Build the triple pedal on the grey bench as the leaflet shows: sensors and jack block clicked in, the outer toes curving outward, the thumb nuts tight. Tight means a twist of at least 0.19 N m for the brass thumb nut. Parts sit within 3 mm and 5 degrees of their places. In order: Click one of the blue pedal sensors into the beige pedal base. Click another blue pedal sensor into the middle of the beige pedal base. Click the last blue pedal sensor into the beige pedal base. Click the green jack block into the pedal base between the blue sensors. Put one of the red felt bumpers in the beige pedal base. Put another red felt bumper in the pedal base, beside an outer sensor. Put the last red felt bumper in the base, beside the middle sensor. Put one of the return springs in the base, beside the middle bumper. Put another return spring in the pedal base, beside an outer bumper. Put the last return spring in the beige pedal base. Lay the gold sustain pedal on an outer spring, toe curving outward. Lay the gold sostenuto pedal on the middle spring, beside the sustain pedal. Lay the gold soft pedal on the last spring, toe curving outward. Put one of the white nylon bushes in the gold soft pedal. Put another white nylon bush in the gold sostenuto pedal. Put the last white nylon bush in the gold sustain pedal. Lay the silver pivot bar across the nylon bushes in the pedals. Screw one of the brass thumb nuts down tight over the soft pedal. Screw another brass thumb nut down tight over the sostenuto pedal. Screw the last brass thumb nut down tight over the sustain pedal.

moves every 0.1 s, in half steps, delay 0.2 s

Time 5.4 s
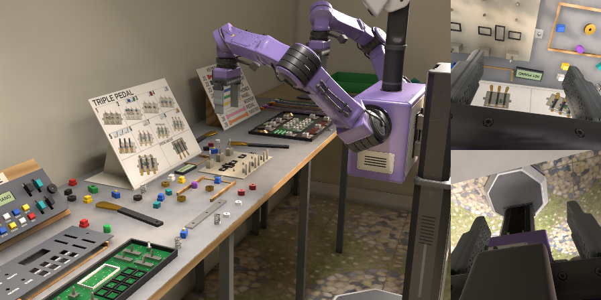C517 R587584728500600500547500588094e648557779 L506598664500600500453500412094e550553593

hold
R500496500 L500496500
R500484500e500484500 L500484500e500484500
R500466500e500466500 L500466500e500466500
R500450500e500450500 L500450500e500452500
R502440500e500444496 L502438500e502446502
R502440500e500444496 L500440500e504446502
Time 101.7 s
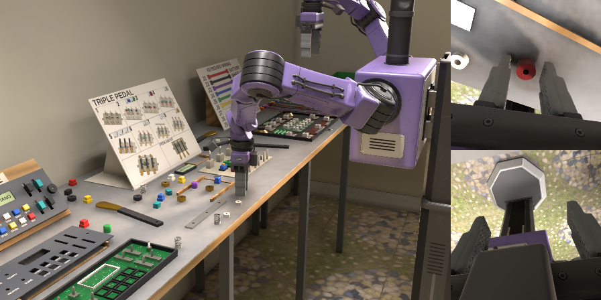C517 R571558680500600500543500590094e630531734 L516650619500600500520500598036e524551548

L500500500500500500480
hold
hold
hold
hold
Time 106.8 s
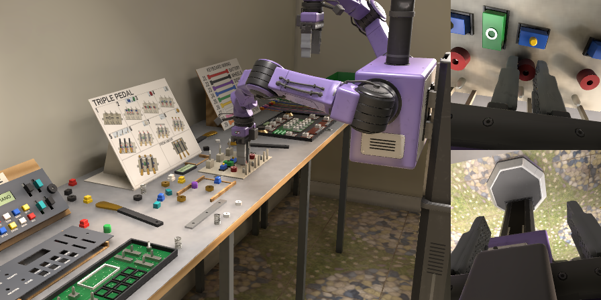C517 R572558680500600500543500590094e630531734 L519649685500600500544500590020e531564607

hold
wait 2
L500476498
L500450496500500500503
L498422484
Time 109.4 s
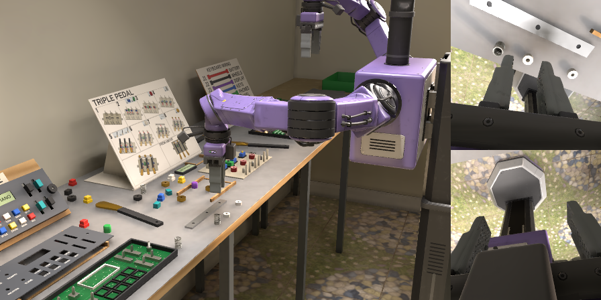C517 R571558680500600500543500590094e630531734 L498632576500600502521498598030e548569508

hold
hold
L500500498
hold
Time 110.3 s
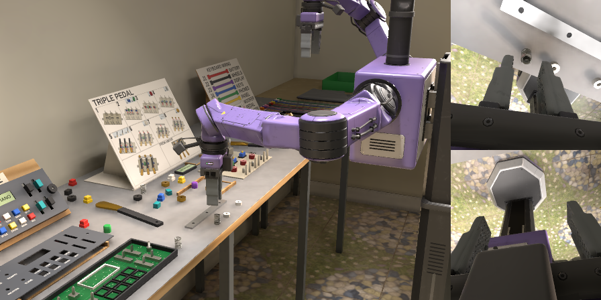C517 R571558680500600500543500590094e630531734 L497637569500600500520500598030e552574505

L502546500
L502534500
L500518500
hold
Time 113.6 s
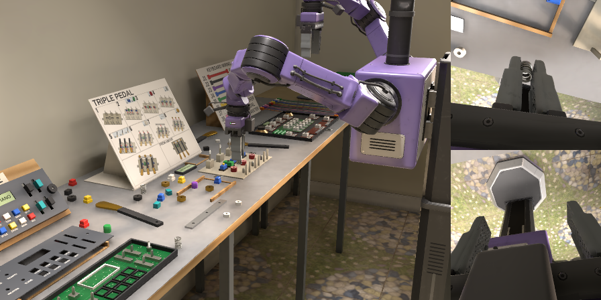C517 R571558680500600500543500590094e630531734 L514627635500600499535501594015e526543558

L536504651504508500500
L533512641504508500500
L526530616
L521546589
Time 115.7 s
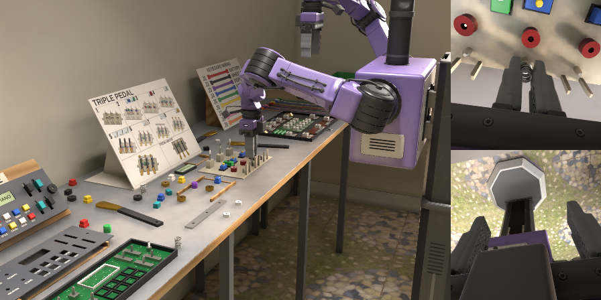C517 R571558680500600500543500590094e630531734 L526642682501600501543499590015e530557603

L500512500
L500512500
L500512500
L500512500
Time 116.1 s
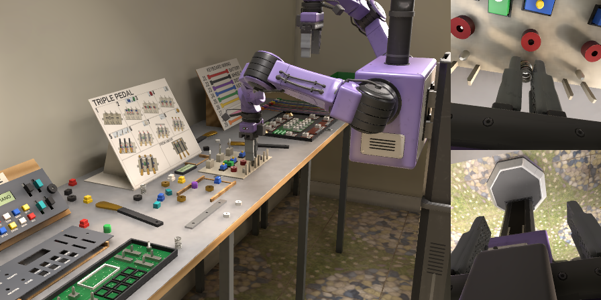C517 R571558680500600500543500590094e630531734 L526645682501600501543499590015e530558604

L500508500
hold
hold
hold
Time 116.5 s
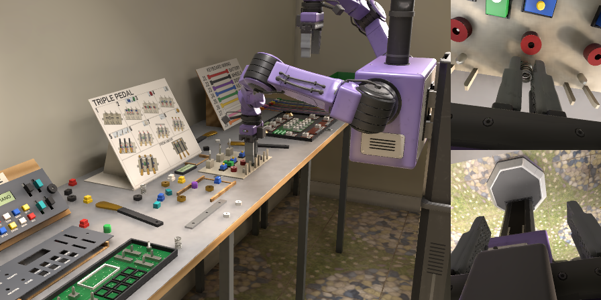C517 R571558680500600500543500590094e630531734 L526646682500600501543499590015e530559604

L500502500500500500510
L500502500500500500506
hold
hold
hold
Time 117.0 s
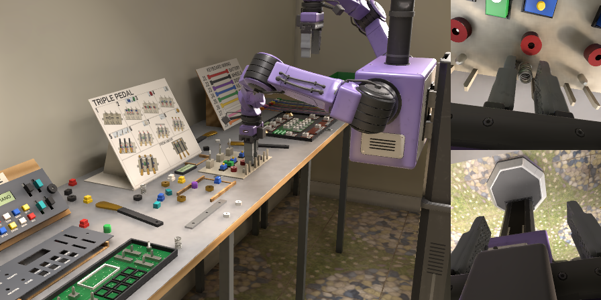C517 R571558680500600500543500590094e630531734 L526647682500600501543499590021e530559604

hold
L500476498
L499450494500500500509
L493426477
L485422454498496500500
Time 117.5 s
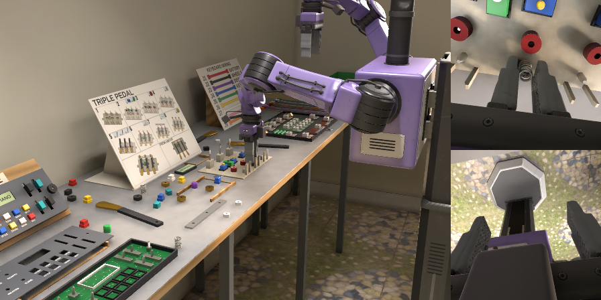C517 R571558680500600500543500590094e630531734 L525643682500600501543499590028e530557603

L473438420498490500500e482452419
L463464391498484500500e474462394
L454486364500480500500
L450496347500474500500
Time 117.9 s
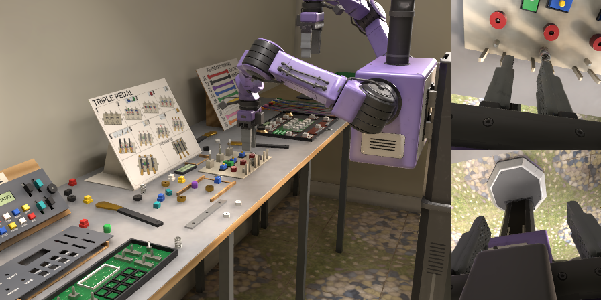C517 R572558681500600500543500590094e630531734 L521632669500600501539500592030e527548590

L449500341498470498500
L449502339498468498500e503490357
L449502339498464498500e513498359
L447502338498462500500e523508360
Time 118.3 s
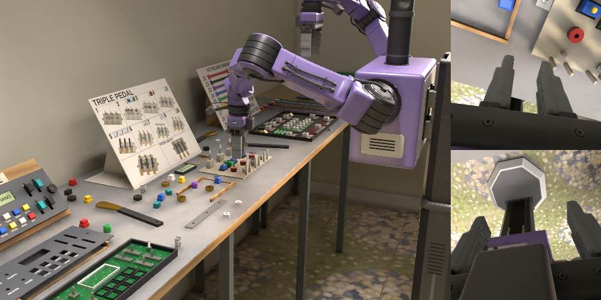C517 R571558680500600500543500590094e630531734 L513631645500600501525499597030e525544571

L447502338496462500500e532514365
L447502338496462500500e540524370
L449502339498460500500e549532375
L449502339498458500500e557542380
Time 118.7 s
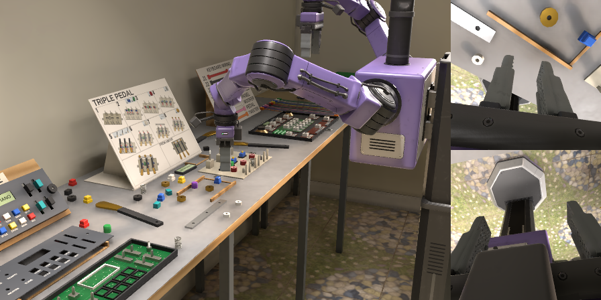C517 R571558680500600500543500590094e630531734 L503631616500600501502499600030e528545545

L449502339498460500500e559554392
L447502338496462498500e560564404
L447504338496464498500
L447504338496464500500
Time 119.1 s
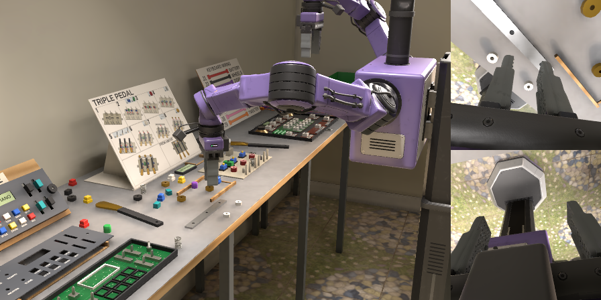C517 R571558680500600500543500590094e630531734 L493631587500600502477498597030e538553522

L449504339498466500500
L449504341498470500500
L452508349498474500500
L458514366496478500500
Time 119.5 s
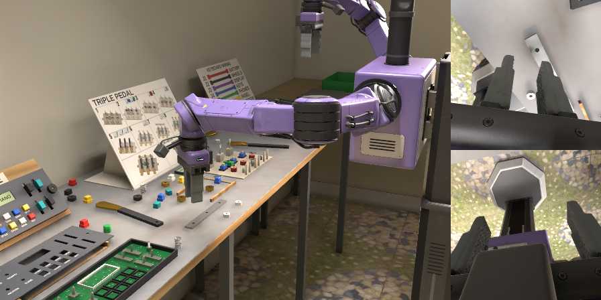C517 R571558680500600500543500590094e630531734 L483631559500600502456498590030e549567508

L470522402496484500500
L481526439
L491520471
L497510488498498500500
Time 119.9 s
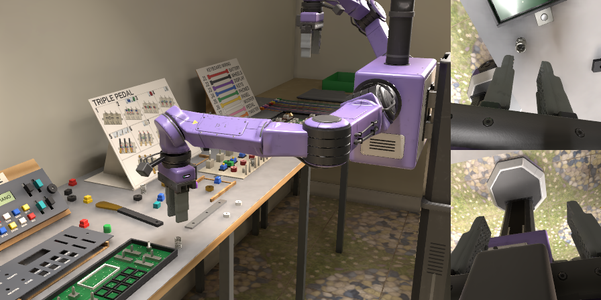C517 R571558680500600500543500590094e630531734 L475634536500600501445499583030e553577504

hold
hold
hold
L505512507
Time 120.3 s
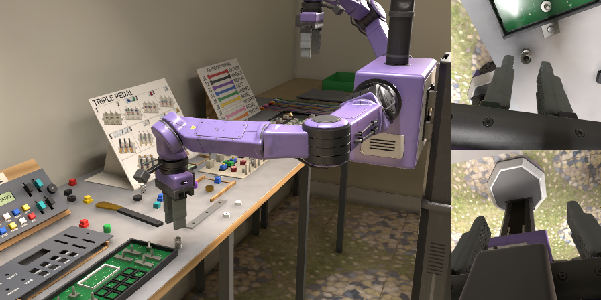C517 R571558680500600500543500590094e630531734 L475636535500600501444500583030e553577504

L511526511498502502500
L513542512
L507546507
L504546502
L500538500
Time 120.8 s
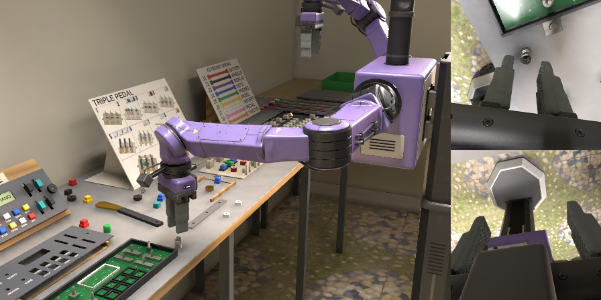C517 R571558680500600500543500590094e630531734 L476640536500600500445500583030e554578504

L500524500
hold
hold
hold
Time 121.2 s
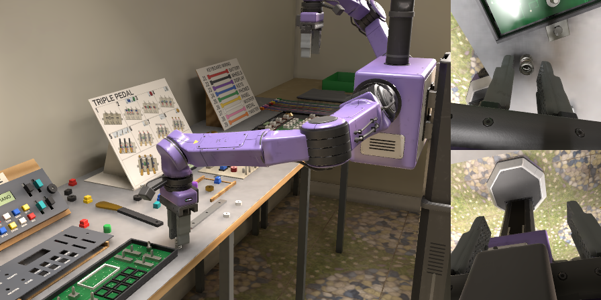C517 R571558680500600500543500590094e630531734 L477647536500600499445500583030e553577505

L500500500500500500480
hold
hold
hold
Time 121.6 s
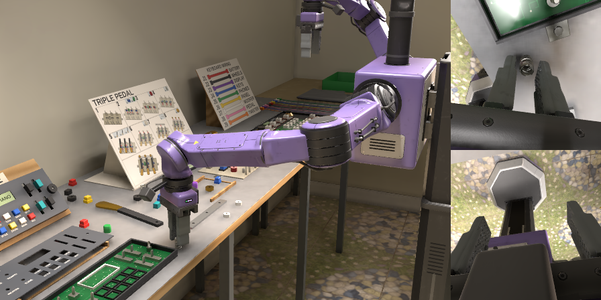C517 R571558680500600500543500590094e630531734 L477647536500600500445500583016e553577504

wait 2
L500478502
L502452504
L504418515
L513404530500496500500
L521414557500490500500
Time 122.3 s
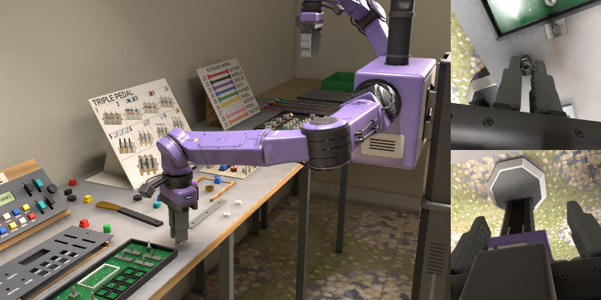C517 R571558680500600500543500590094e630531734 L477644537499600500445500583015e554578504

L530440584500480498500
L538468615500470498500
L546488638500460498500e463432526
L552498651500452500500e455420539
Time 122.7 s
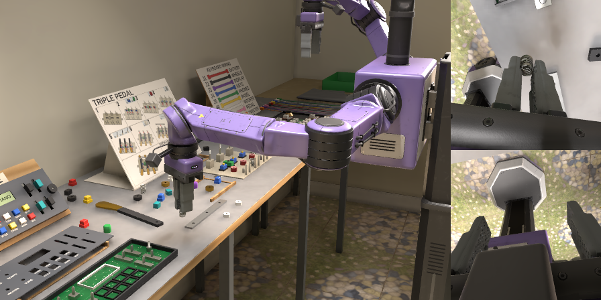C517 R571558680500600500543500590094e630531734 L481628548499600500438500579015e552574505

L556502658502446500500e447412554
L556500658502440500500e445406568
L558502658504436498500e443406586
L556502658502432500500e443410606
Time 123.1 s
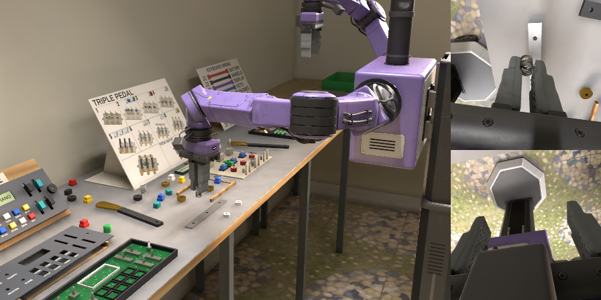C517 R571558680500600500543500590094e630531734 L490627575499600498417500556015e543558514

L555502660502430500500e447418621
L555502660502428500500e454426633
L555502660504426500500e465434643
L555500660504424500500e478444650
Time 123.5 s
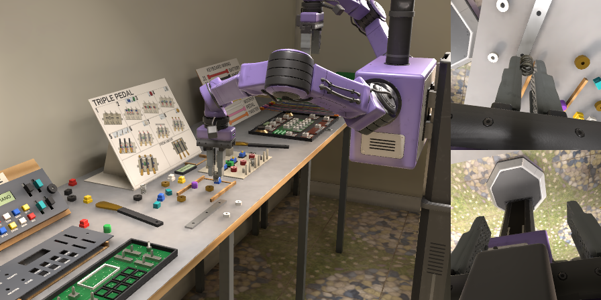C517 R571558680500600500543500590094e630531734 L500627603499600498401500517015e533542536

L557500660504426500500e492454654
L558502658502428500500e503466658
L556502658502428500500e515476657
L555502660502430500500e524490654
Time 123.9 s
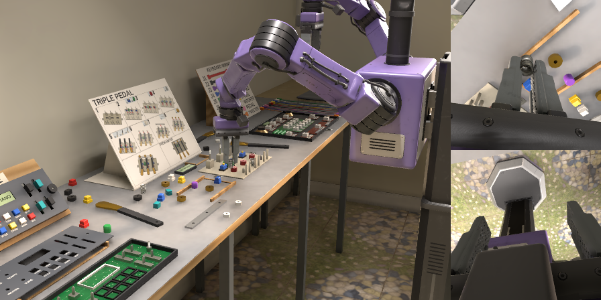C517 R571558680500600500543500590094e630531734 L510628631500600498404499471015e531533564

L555502660504434500500e534500649
L555502660504438500500e541514644
L556502658504442502500e550526639
L556504658502448500500e552544633
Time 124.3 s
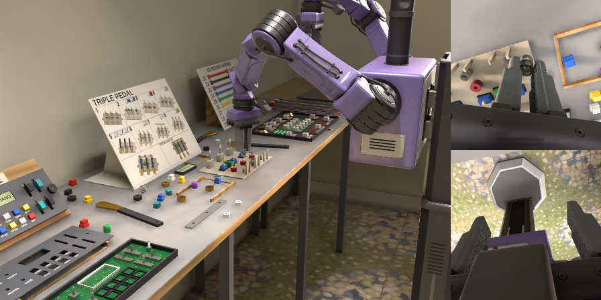C517 R571558680500600500543500590094e630531734 L520628660500600498425499434015e537532592

L554510652502456500500e554560623
L548528633504468500500e534580601
L540548605504478502500e515594574
L522558565e498584546
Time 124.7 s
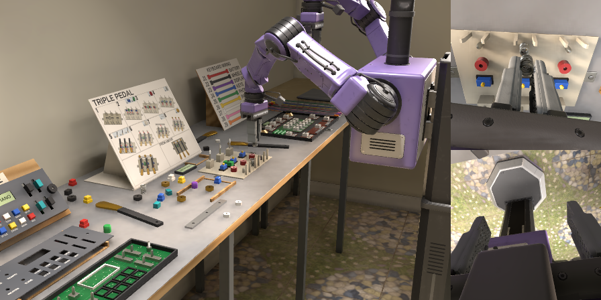C517 R572558680500600500543500590094e630531734 L529628684500600498447498415015e544539610

L510556533e491566523
L503536512
hold
hold
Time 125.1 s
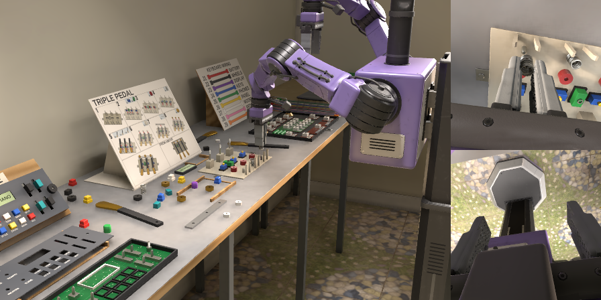C517 R571558680500600500543500590094e630531734 L534637698500600499456499410015e546554620

hold
L500500500
hold
L498496498500498498500
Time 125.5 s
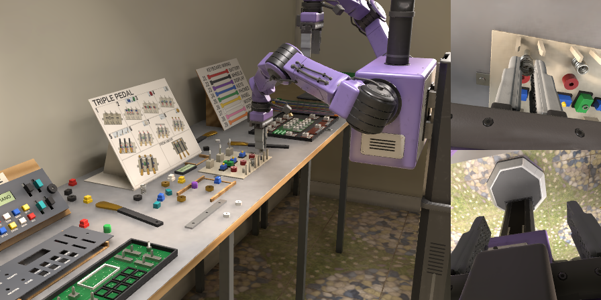C517 R572558680500600500543500590094e630531734 L535640699499600500456499410015e545556621

L498492498
hold
hold
hold
hold
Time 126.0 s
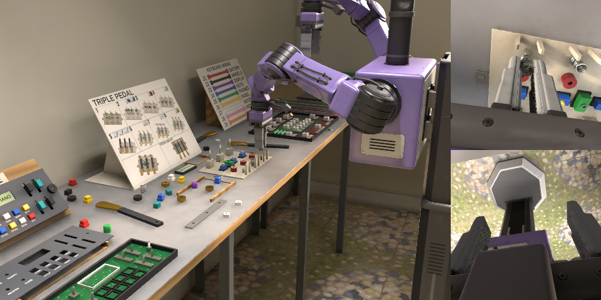C517 R571558680500600500543500590094e630531734 L534639698500600500456500410015e545555620

hold
L500502500
L500506500
L498510500
L500512500
L500512500
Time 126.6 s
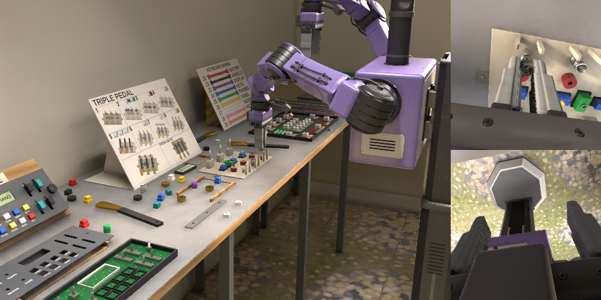C517 R571558680500600500543500590094e630531734 L534639698500600500456500410015e545556620

L500514500
L500514500
L500514498
L500512500e493512495
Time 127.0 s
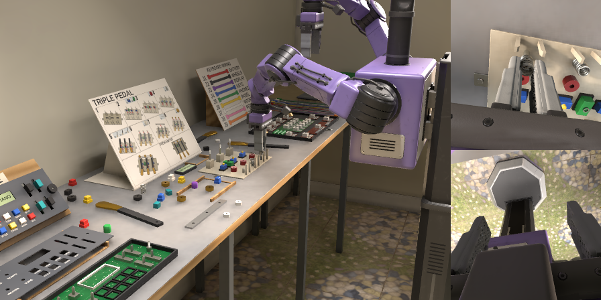C517 R571558680500600500543500590094e630531734 L534641699500600500456500410015e545557621

L500512500e489516493
L500512500e491516495
L500514500e494514497
L500514500
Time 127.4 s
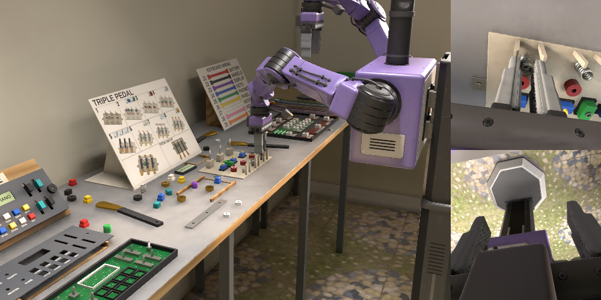C517 R571558680500600500543500590094e630531734 L534644699500600500456500410015e544559621

L500510500
hold
hold
L500502500500500500510
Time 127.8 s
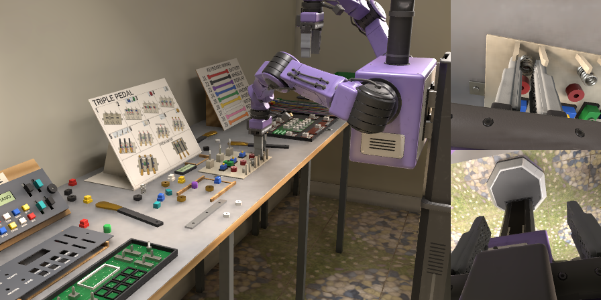C517 R571558680500600500543500590094e630531734 L534646698500600500456500410015e543561621

L500502500500500500505
hold
hold
hold
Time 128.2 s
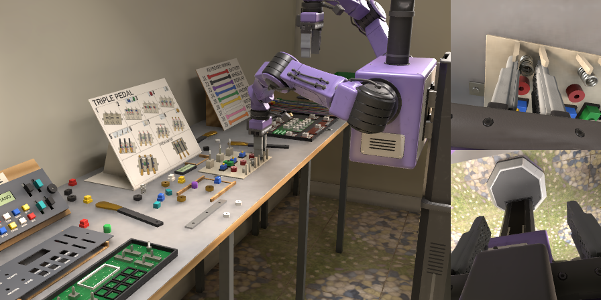C517 R571558680500600500543500590094e630531734 L534646699500600500456500410020e543562621

hold
L500478498
L496456498500500500509
L489434489
L481430478500502500500
L465440457
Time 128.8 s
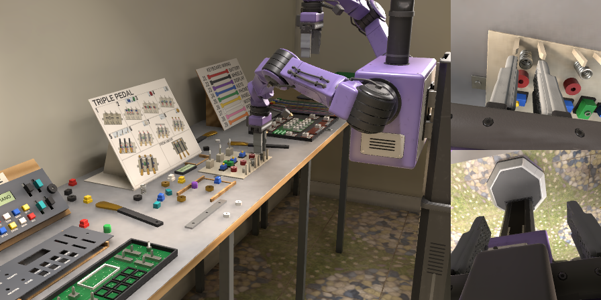C517 R571558680500600500543500590094e630531734 L534642698500600500456500410030e543559620

L449458441500504498500e463464441
L429478419500506498500e451474426
L413490403500508500500e446480413
L403498390498510500500e449486407
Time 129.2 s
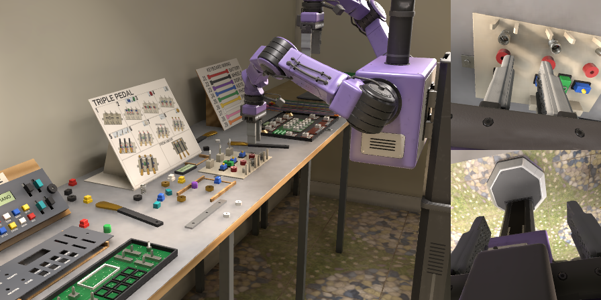C517 R572558680500600500543500590094e630531734 L527631690500600500455500411029e540551613

L397500385498510500500e451494403
L395502383498512500500e457500404
L396502381498512500500e463506405
L397502383498514500500
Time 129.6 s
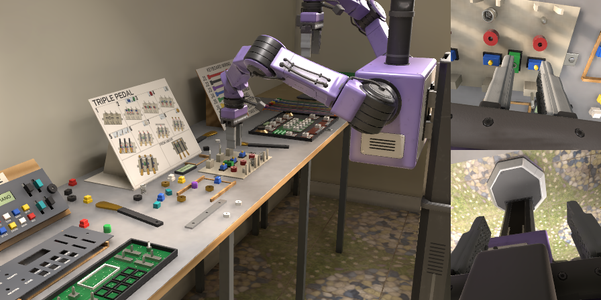C517 R571558680500600500543500590094e630531734 L509631671500600501449501414029e530548596

L397502383500512500500
L397502383500512500500e482516417
L395500383500512500500e483524425
L397500383498512500500e488526434
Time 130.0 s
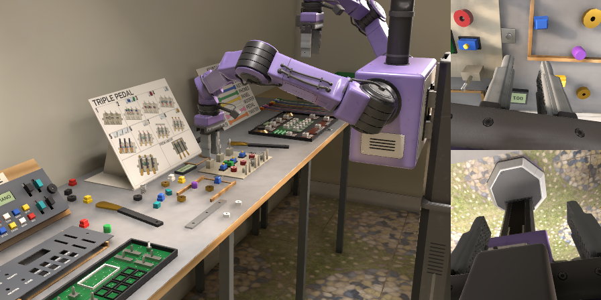C517 R571558680500600500543500590094e630531734 L487631647500600501442501419029e523550575

L397500385498510500500e491528444
L404502390498510500500e493528455
L413500401e494526469
L433500423500506502500
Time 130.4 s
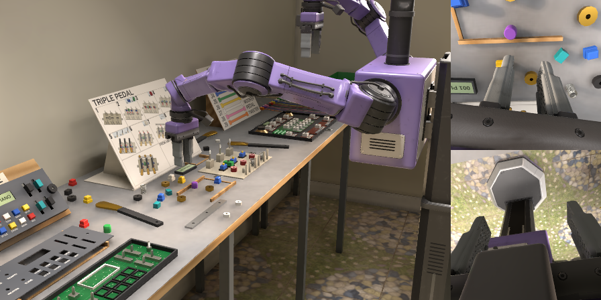C517 R571558680500600500543500590094e630531734 L468631626501600500436501423029e521555564

L452500448
L475500473
hold
hold
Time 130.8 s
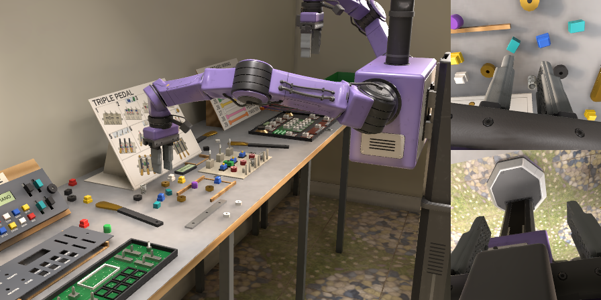C517 R571558680500600500543500590094e630531734 L458631615501600501434501425029e520558561

hold
hold
B504500500
B517500500
B532500500
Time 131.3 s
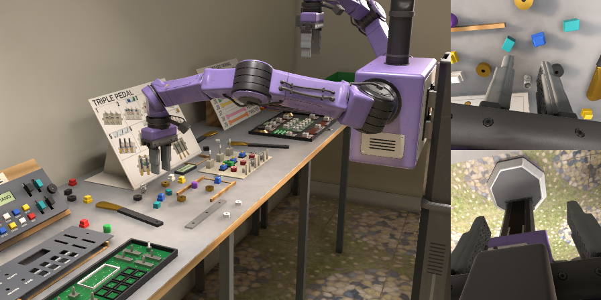C517 R571558680500600500543500590094e630531734 L458631615500600500434500425029e520558561

B541500501
B539500501
B527500501
hold
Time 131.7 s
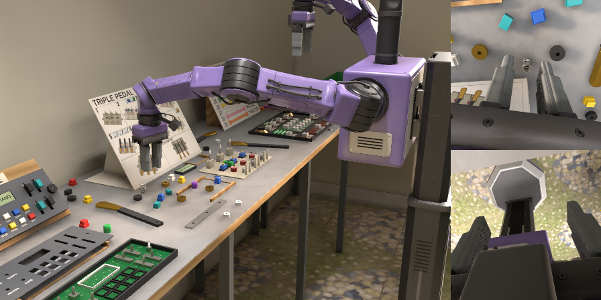C517 R559558686500600500543500590094e616531741 L446631621500600500434500425029e506558568

hold
hold
hold
hold
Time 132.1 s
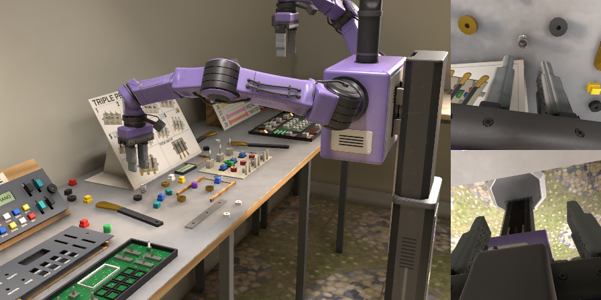C517 R555557688500600500543500590094e613531742 L442631622500600500434500425029e504558569

hold
hold
hold
hold
